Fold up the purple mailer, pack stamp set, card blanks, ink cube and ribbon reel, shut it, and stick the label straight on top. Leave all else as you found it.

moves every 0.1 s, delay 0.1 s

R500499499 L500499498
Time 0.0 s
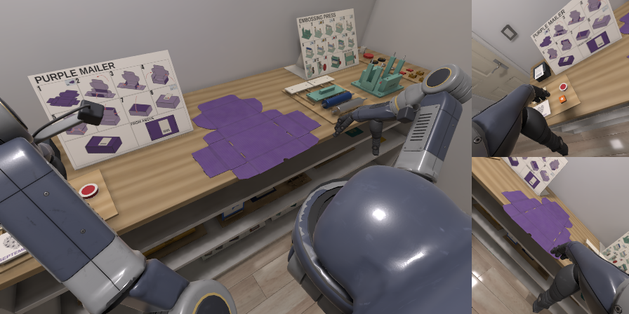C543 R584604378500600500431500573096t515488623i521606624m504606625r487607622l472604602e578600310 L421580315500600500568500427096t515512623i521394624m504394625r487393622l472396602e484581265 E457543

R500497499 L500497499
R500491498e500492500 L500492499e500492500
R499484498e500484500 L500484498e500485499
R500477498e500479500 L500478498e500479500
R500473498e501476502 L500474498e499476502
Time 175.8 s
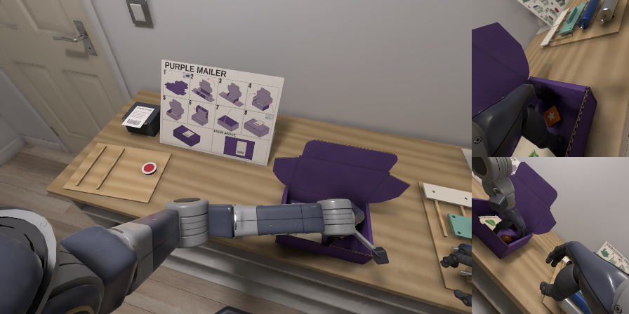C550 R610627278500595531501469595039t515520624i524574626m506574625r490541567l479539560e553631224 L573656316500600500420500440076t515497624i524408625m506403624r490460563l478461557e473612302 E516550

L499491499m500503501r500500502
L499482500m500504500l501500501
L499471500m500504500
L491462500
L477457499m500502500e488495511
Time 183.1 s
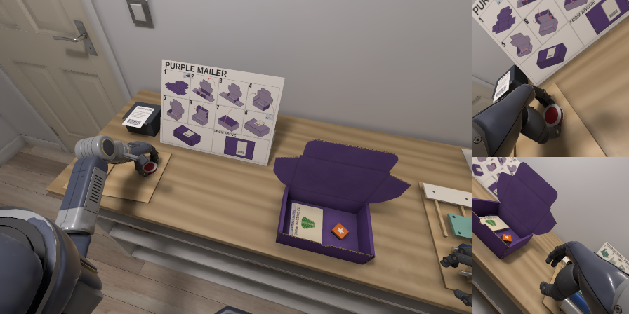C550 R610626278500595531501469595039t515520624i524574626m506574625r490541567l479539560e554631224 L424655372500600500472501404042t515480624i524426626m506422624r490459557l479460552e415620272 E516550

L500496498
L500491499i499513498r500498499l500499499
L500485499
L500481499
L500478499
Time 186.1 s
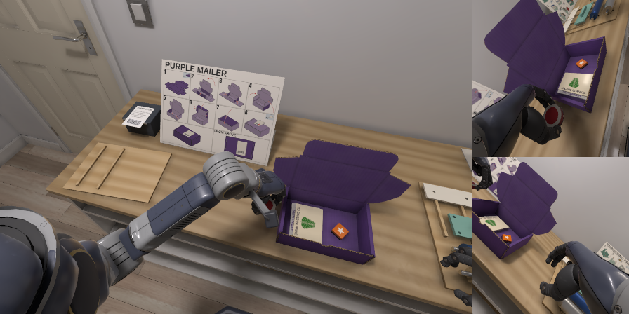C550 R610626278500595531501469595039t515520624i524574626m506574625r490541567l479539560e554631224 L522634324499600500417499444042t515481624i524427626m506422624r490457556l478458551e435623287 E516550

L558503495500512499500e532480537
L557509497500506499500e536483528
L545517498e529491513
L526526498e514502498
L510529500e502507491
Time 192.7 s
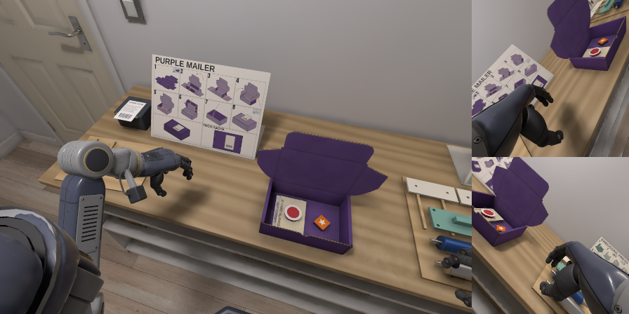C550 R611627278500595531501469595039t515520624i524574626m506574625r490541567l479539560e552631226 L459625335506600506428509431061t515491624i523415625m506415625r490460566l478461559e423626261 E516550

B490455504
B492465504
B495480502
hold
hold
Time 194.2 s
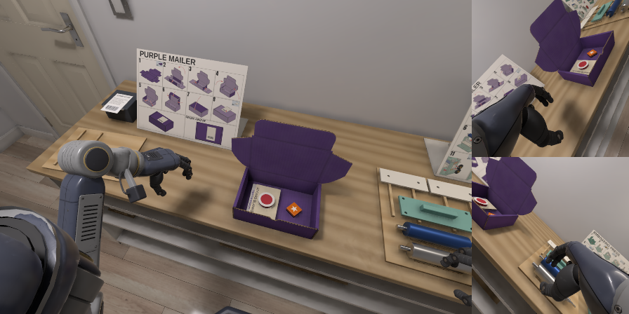C550 R610626278500595531501469595039t515520624i524574626m506574625r490541567l479539560e554631224 L458625336506600506428509431061t515491624i523415625m506415625r490460566l478461559e424626260 E516550

E452500
E438500
E445500
hold
hold
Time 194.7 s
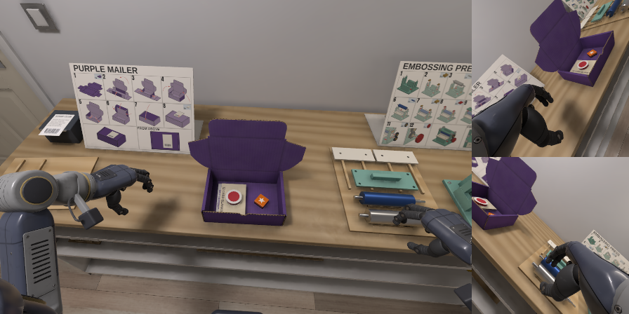C550 R595626304493595530478469592039t515520624i524574626m506574625r490541567l479539560e554631238 L433625323505600507447509416061t515491624i523415625m506415625r490460566l478461559e420626241 E502550

hold
hold
hold
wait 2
R489496506500497500500 L507499500499496495500
R476492515500493500500 L515500500498492490500
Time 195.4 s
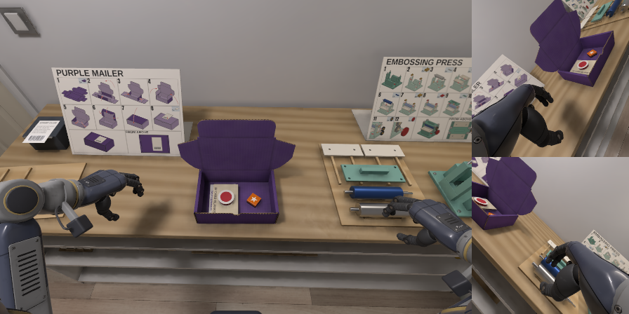C550 R592626308492595530475469592039t515520624i524574626m506574625r490541567l479539560e553631240 L431625321505600507450509414061t515491624i523415625m506415625r490460566l478461559e419626238 E500550

R463487523500490500500 L522500501498488485500
R454483528500489500500 L528500502497485481500
R451481529500491500500 L530501501496484479500
R450480528501493500500 L530501501497484479500
R449479528501494500500 L531501501497484480500e569500500
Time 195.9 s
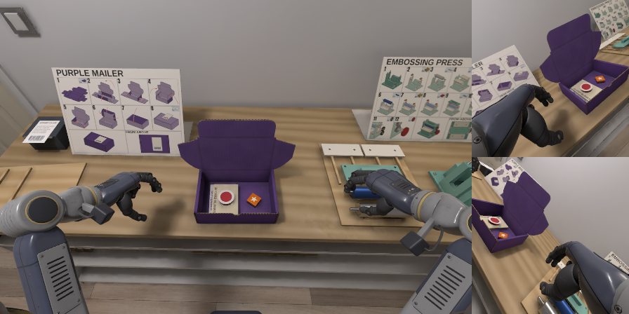C550 R569618322487595527459470586039t515520624i524574626m506574625r490541567l479539560e559631241 L446626322537593507479516403061t515491624i523415625m506415625r490460566l478461559e438630238 E500550

R449478528501495501500 L531503500496484480500e569492497
R449477527501497501500e529491530 L531505500496484479500
R448476525e527487539 L531505501496484479500
R447474524 L531508500496484480500
R448473523502501501500 L529510500496484480500
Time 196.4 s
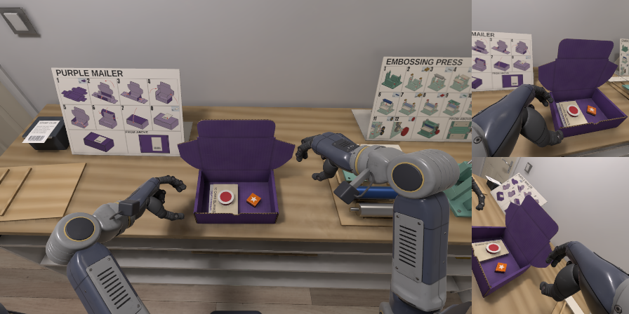C550 R540606337485595526453470583039t515520624i524574626m506574625r490541567l479539560e576626255 L464627323567572518516509402061t515491624i523415625m506415625r490460566l478461559e477624236 E500550

R448472518504507501500 L524515500497488484500
R448471513506514501500 L516519499499492489500
R452471509508519502500 L507519498500496495500
R457473507509521503500 L501515499e505495501
R462476507509520503500 L499508499500500500500e502499503
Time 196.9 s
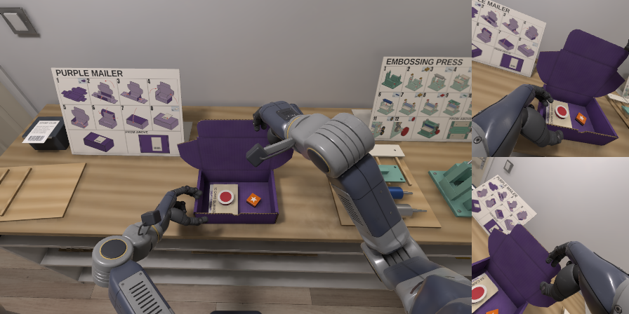C550 R513591346491592537473462588039t515520624i524574626m506574625r490541567l479539560e575614284 L474636323577557527533501406061t515491624i523415625m506415625r490460566l478461559e497610230 E500550

R467479510509519502500
R474486517507516502500
R480494522505511501500 L500499499
R490505521
R498513516501501500500e505503496
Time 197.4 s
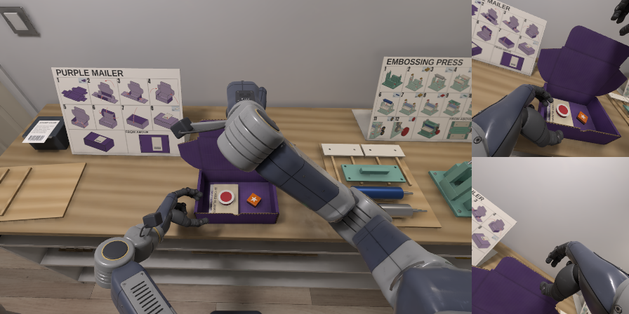C550 R499583356500587550500450587040t515520624i524574626m506574625r490541567l479539560e558603300 L475637323577557527533500406061t515491624i523415625m506415625r490460566l478461559e498609231 E500550

R502510508
hold
hold
hold
hold
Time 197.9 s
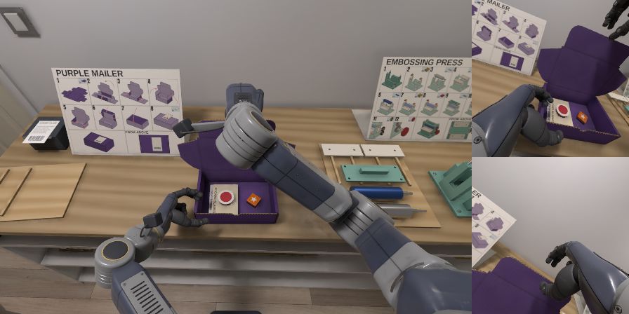C550 R499587359500587550500450587040t515520624i524574626m506574625r490541567l479539560e559605299 L474637323577557527533500406061t515491624i523415625m506415625r490460566l478461559e498609231 E500550

hold
hold
L501500499
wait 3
R500505500t500505500i500494500m500495500 L500501499
R500511500 L500503499
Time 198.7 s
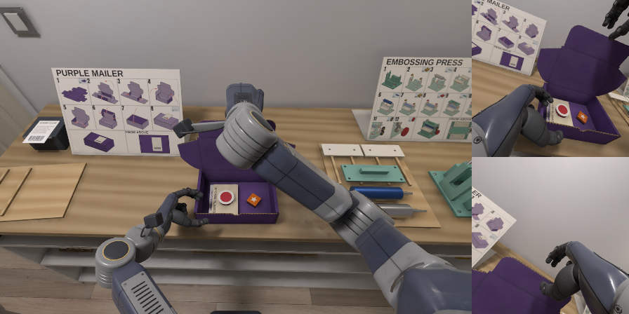C550 R499587359500587550500450587040t515520624i524574626m506574625r490541567l479539560e559605299 L475638323577557527533500406061t515491624i523415625m506415625r490460566l478461559e498609231 E500550

R500513500t500505500i500494500m500495500 L500504499
R500512499t500504500i500494500m500495500 L500504499
R500509499t500503500i500494500m500495500 L500504499
R500507499t500503500i500494500m500495500 L500503499
R500504499t500504500i500494500m500495500 L499504499
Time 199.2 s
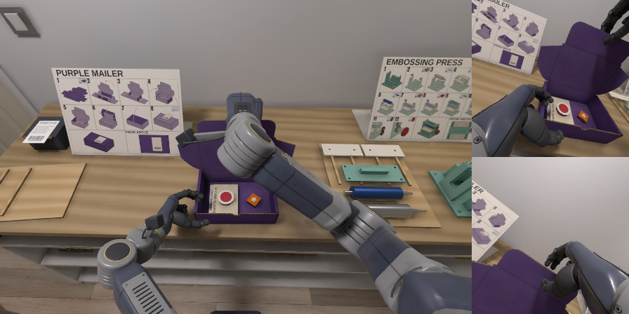C550 R499593359500587550500450587025t515526624i524565626m506566625r490541567l479539560e560608295 L475640323577557528533500406060t515491624i523415625m507415625r490460566l478461559e497609230 E500550

Rt500504500i500494500m500495500 L499504499m499500500
Rt500504500i500494500m500495500
Rt500504500i500493500m500495500 L500503499
Rt500504500i500493500m500495500
Rt500504500i500494499m500495500
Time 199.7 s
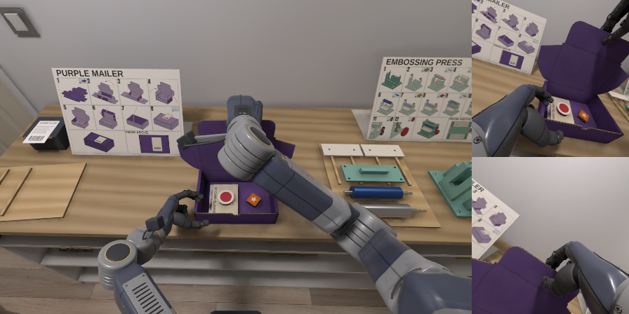C550 R499595360500587550500450587011t515531624i524556626m506559626r490541567l479539560e561609295 L475640324577557528533501406060t515491624i523415625m508416625r490460566l478461559e497609231 E500550

Rt500504500m500494500 Lm497500501
R500501496502501500500t500499500m500494500
R500507480512501500500t501511496i498493498m500496497r500500498l500500499e509517480
R500512464522500500500t502522491i496488495m500493494r500500497l500500497e516530459
R500512469523500500500t503530486i495483492m499490492
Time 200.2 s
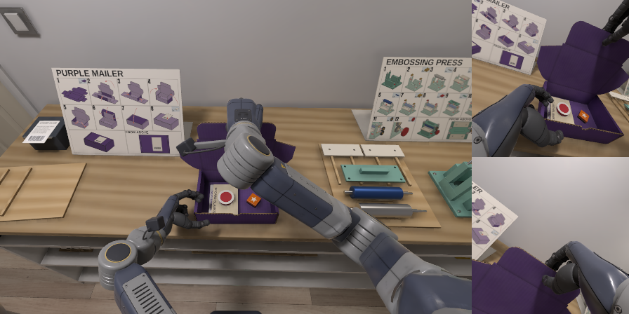C550 R499596356501582557501443582002t515534624i524552626m506551625r490541567l479539560e562612291 L475640324577557528533502406060t515491624i523415625m507416625r490460566l478461559e497609230 E500550

R499511484519500500500t503527488i495483492r500500497l501500497 Lm497499500
R499512493517500499500m499489494r500500497l501500498
R499514494516500499500l501501498 Lm497500500
R499516493514500500500t503524489r500500497l500500498
R498517493511499499500
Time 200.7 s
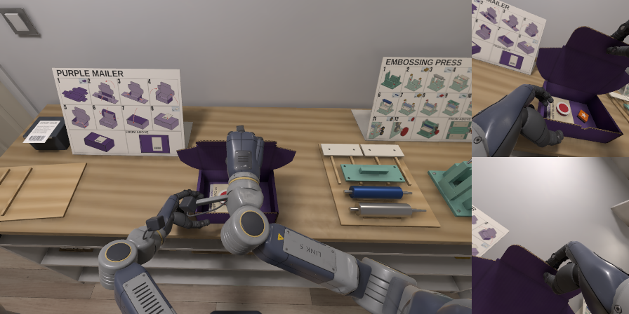C549 R499599348501556583501417556000t516539623i526550625m507551624r490540562l479540556e569623272 L475640324577557528533502406061t515491624i523415625m507415625r490460566l478461559e497609231 E500550

R498518496508499499500t502523490r500500497l500500498
R498519498504500499500 Lm497501500
R497519500501500499500i493483492r500501497l500501498
R498517502 Lm497502500
R498513502t502526488m497490495l500501498 Lm497502501
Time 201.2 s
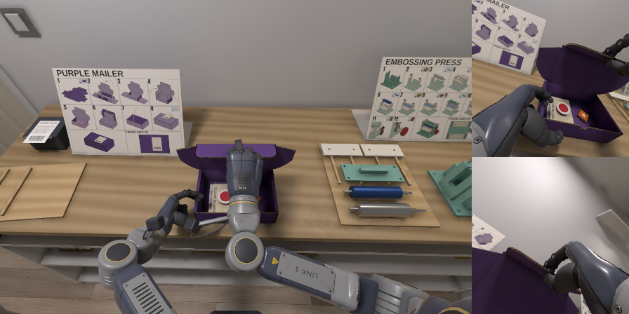C549 R499605344501543590501410543000t516538623i525550625m508551623r490540559l479540553e573624266 L475640324577557528533502406061t515491624i523415625m506415625r490460566l478461559e497609231 E500550

hold
Rr500501499l500501499 Lm498502501
hold
Rt504519492i497487494m499491496 Lt500496500i500505500m499505500
R500507500t501507498i499495499m500497499 Lt500495500m500511499
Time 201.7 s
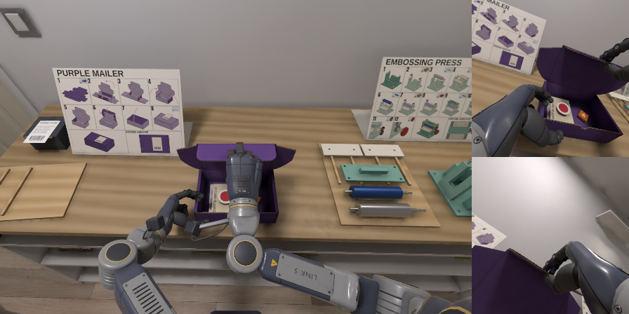C549 R499606344500542591501409542000t514538623i523551626m506552624r490542556l478542551e573624266 L475640324577557528533502406061t515491624i523416625m506415626r490460566l478461559e497609231 E500550

R500506497496501499500t500499500i500501500m500501500r500499501l500499500 Lt500495500i500505500m500506499
R500505498495501500500t500498500i501502500m501502500 Lt500496500i500505500m499506499
R500506499495500500500t500497499i500505500m500503499 Lt500496500i500505500m499505500
R499507498496500499500t500496500i500504500m500504500 Lt500496500i500504500
R499508498497500499500t500487500i501516498m500513500r500500502l500500501 Lt500496500
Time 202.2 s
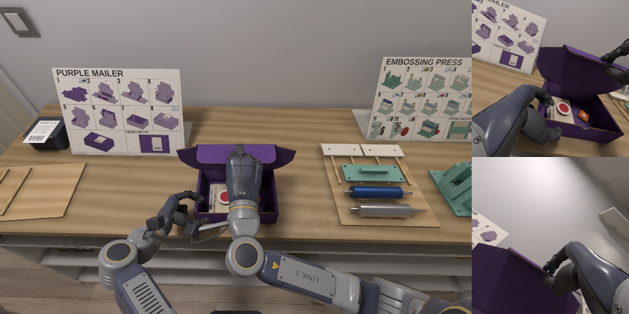C550 R499608342500546589501411546006t514535623i523555627m506556624r490541557l478541551e573624265 L475640324577557528533501406047t515484624i523424625m508421625r490460566l478461559e497609231 E500550

R500509499497500500500t501483501i501523497m500518501r500499506l501499505 Li500501500m499502499
R500509499497500500500t501488501i500522495 Lt501489498i500505499m499506498r500500498l501500498
R499509499497501500500i500519495m500511501r500500503 Lt501482497i499509499m499510498r500500497
R499510499497501500500i500505498r500500502l500500502 Lt501484497i499509499l501500497
R500512499497500500500i501495502r500500502l500500502 Lt499507501i500496501m499500501r500500502l500500502
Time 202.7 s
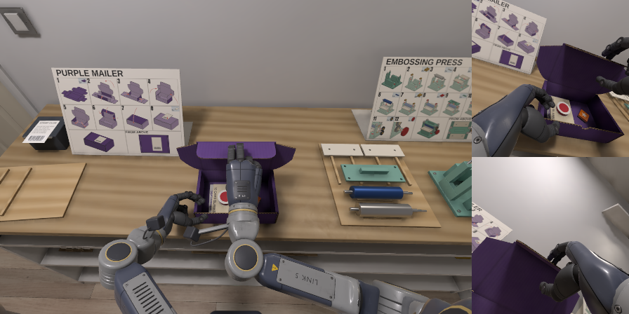C550 R499611341501550587501413550048t515519624i523583623m506580625r491540563l479540556e573625263 L475640324577557528533501406026t516470622i523431624m507427624r490460564l479461558e497609231 E500550

R500513500497500500500i500491503m500496500 Li501493501r500500502l500500502
R500515501i500492502m500493500r500500502l500500502 Lm499496501
R500516502498500499500i500493501m500492500 Lm498497501r500500501
R500515504i500493500m500491499 Lm498497501
R499514507m500491499l501499501
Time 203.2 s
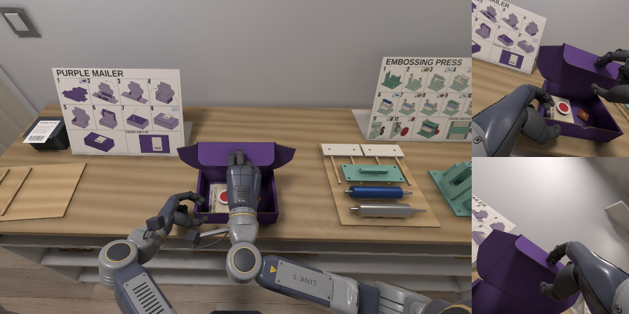C550 R499618342501552585501415552045t515519624i524577626m506580626r491540566l478540558e574625263 L475640324577557528533501406039t515480624i524426625m507426625r490460566l479461559e497609231 E500550

R499512508i500495500m500492499
R500510507m500494499
R500506506
R500504504
Ri499497499m500503500
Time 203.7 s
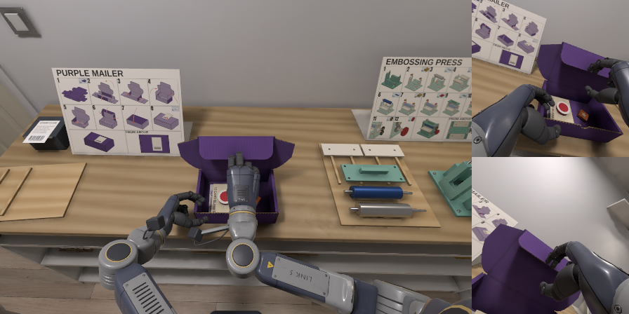C550 R499622345501552585501415552038t515519624i524574626m506570625r491540566l479539559e573625264 L475640324577557528533501406039t515480624i524426625m506426625r490460566l479461559e497609231 E500550

R500501500m500504501
R500494497499500500500i499498499 Lm499497500
R500487493498500500500
R499482490496500500500
R500478492495500500500i500502500 L498501499m499497501
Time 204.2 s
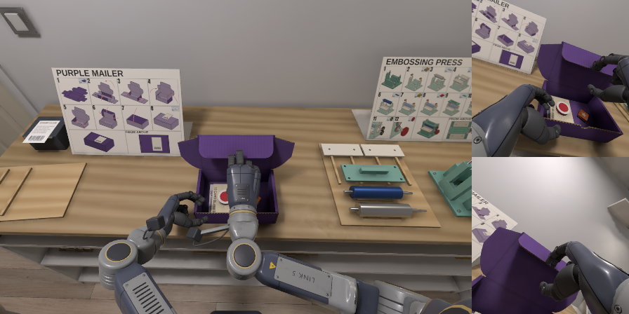C550 R499618343501554584501416554039t515519624i523572625m506574625r491540566l479539559e573625263 L475640324577557528533501406039t515480624i524426625m506426625r490460566l479461559e497609231 E500550

R502468500493500500500e488504499 L498496499
R505460507490500500500e483502508 L498491500
R519467507487499504500i500502500e493500505 L494486500
R536478504485498508500i500501500e507500492 L489483500m500501500
R546488500485496514500e502508465 L482484501m501502499
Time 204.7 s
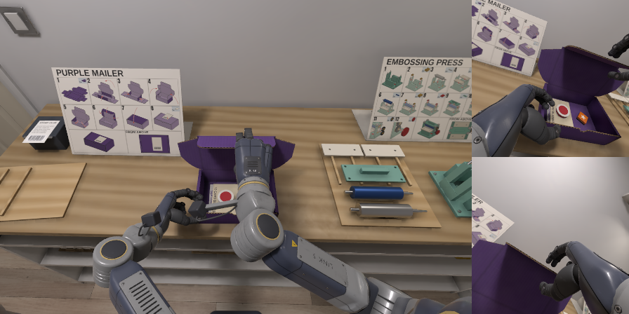C550 R505602344497570571503429570040t515519624i523574625m506574625r491540566l479539559e569626264 L473636324577558527533500406041t515480624i524426625m505423626r490460566l479461559e497610231 E500550

R548494496486495519500e486513446 L475486503
R545496498488496522500e488508460 L473487508
R540497502488496522500e506499485 L474488514500501499500e460527512
R536502505487495522500e520495498 L478491520500503498500e444530506
R532506506487495522500e524493500 L482493524501504497500e431529501
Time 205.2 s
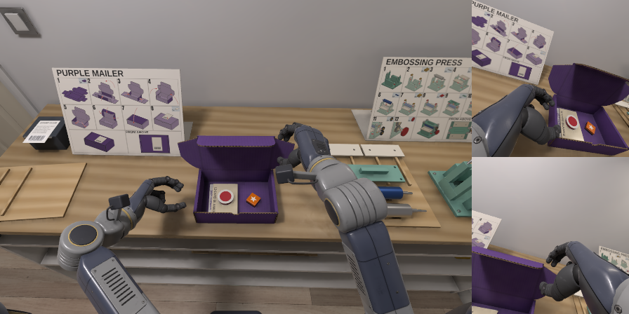C550 R529600344463578550519453586040t515519624i523574625m506574625r491540566l479539559e568629247 L460628329578557526532500405040t515480624i524426625m506425625r490460566l479461559e483621238 E500550

R529508506487495523500 L484494527501504497500e421522499
R526510506487495523500 L485494527501505497500
R525513507488495523500 L487495528502505496500
R524517509488495523500 L488495529502504496500
R521523513490496520500 L490494530501502497500
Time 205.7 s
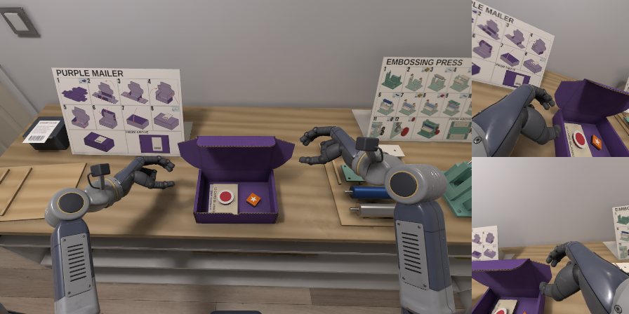C550 R543606347428563528524485596040t515519624i523574625m506574625r491540566l479539559e579626246 L452625344583552518522499402040t515480624i524426625m506425625r490460566l479461559e438631239 E500550

R516529516492497516500 L492492530501501498500
R507527518495499509500 L497491525
R500520519499500503500 L501491519
R497514516500500500500 L503493514
R497509511 L503495509
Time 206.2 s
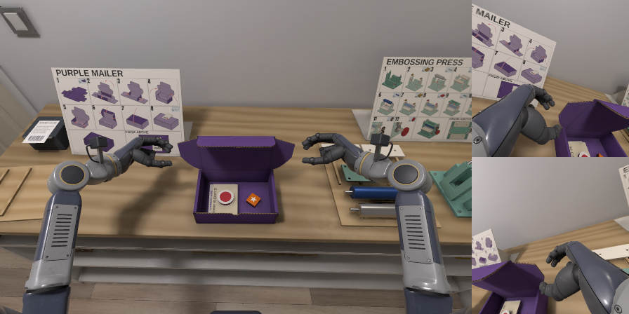C550 R548618357415550518521500598040t515519624i523574625m506574625r491540566l479539559e581624248 L450621358585550517520499402040t515480624i524426625m506425625r490460566l479461559e416624249 E500550

R498504506 L502497504
hold
hold
hold
hold
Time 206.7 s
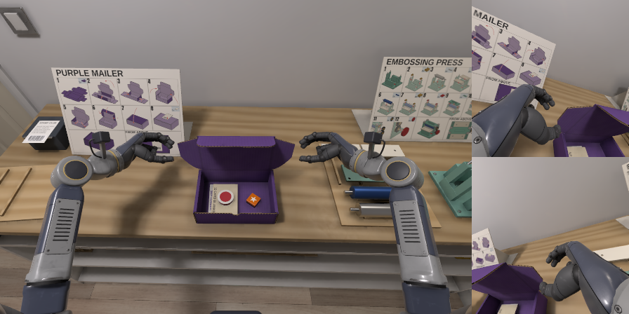C550 R547620359415550519521500598040t515519624i523574625m506574625r491540566l479539559e582624251 L451620360585550517520500402040t515480624i524426625m506425625r490460566l479461559e414623252 E500550

R493500501t500504500i500498500m500496500 L505500501t500497500i500503500m500503500
R486500502t500505500i500496500m500495500 L512500503t500496500i500504500m500504500
R481499501t500505500m500495500e499500503 L517500502i500504500m500504500
R480499500t500504500i500496500m500495500e498501502 L519499499t500497500i500504500m500504500
R483499498t500504500i500496500m500495500e497501501 L517499498t500497500i500504500m500504500
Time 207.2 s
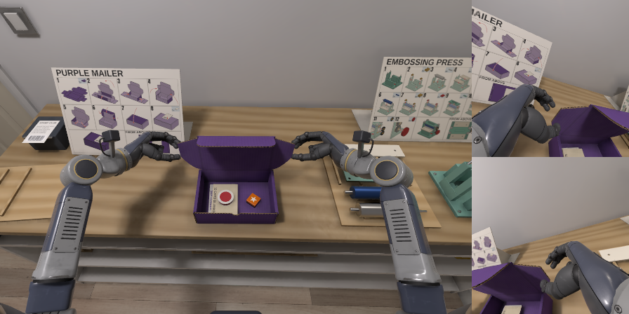C550 R541620360416550519521500598031t515524624i523571625m506569625r491540566l479539559e582624252 L456621361585550517520500402032t515477624i524430625m506429625r490460566l479461559e415624253 E500550

R486499498t500504500i500496500m500495500 L514500498t500497500i500504500m500504500
R491499499t500504500i500496500m500495500 L509499498t500497500i500504500m500504500
R494500499t500504500i500496500m500495500 L505499499t500497500i500504500m500504500
Rt500504500i500496500m500494500 L502500499t500497500i500504500m500504500
Rt500504500i500496500m500494500 L501500499t500496500i500504500m500504500
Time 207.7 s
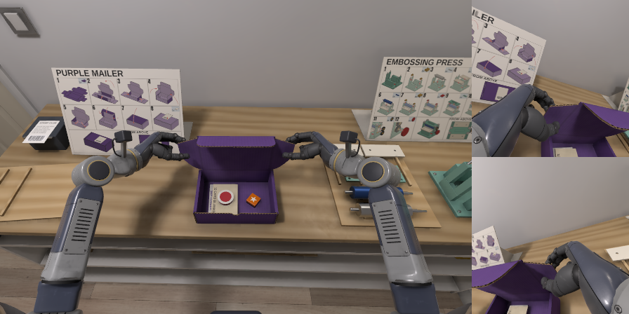C550 R535620360416550519522500598019t515530624i523565625m506562626r491540566l479539559e580624252 L462620361585550517520500402022t515473624i524436625m506435625r490460566l479461559e417624253 E500550

Rt500504500i500496500m500494500 Lt500496500i500504500m500504500
Rt499504500i500496500m500494500 Lt500496500i500504500m500504500
Rt499505500i500496500m500494500 Lt500496500i500505500m500504500
R500500498500501500500t500505500i500496500 L500500498500499500500t500496500i500505500m500504500
R499500492499509499500t500505500i500496500m500497499 L501500491499491501500t500496500i500505500m500504500
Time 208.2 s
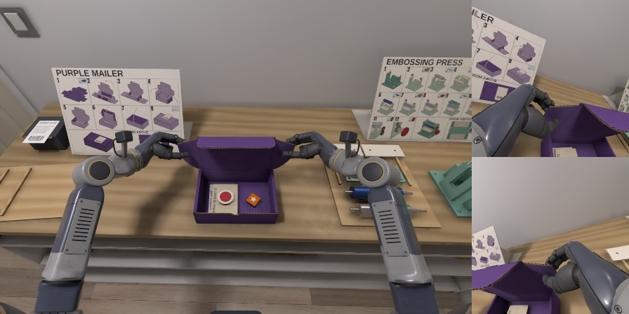C550 R535620360416550519522500598005t515536625i523559625m506553626r491540566l479539559e580624252 L462621361585550517520500402010t515467624i524442625m506441625r490460566l479461559e417625253 E500550

R497500486497519499500t500500499i500496500m500499499 L503499485498481501500t500496500i500505500m500504500
R495499482496524500500t500499500i500495500 L505498482497476501500t500496500i500505500m500500501
R493499482496526500500i500495500 L507498482495474501500t500496500m500499500
R491499485494526499500t501502500i500499500m499497499 L508499484494474501500t500499499i500501499m500502499
R489500486493525499500t501509498i500499499m499495498r499501499 L510500486494475500500t501495498i499503498m499507497r500500499l500500499
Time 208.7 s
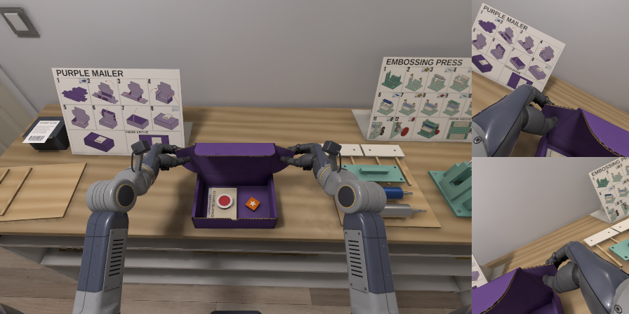C550 R534620354429553546557506582004t514535625i523552626m507555626r491540566l479539559e558631241 L463621354571554545557494418003t515463624i524448626m506442626r490460566l479461559e439631241 E500550

R488500488494525501500t502514496i499498498m499491496r500500497l500500498 L512500488494476499500t502490496i498505497m499510496r500500497l500500497
R486501489494524502500t503515495i499496498m499488494 L515500489494476499500t503488496i498505498m499511495l501500497
R484501491493522503500t504511496i499496498m499485492r500500497l501500497 L517501491493478498500r500500497
R483501494492521504500t504508497i499495498r500500497l501501497e555491562 L518500494492479496500t504492498i499506498m499512494r500500497l501499498
R483500497492518505500e536486566 L517500497492482495500t504494498m499512494l500500498
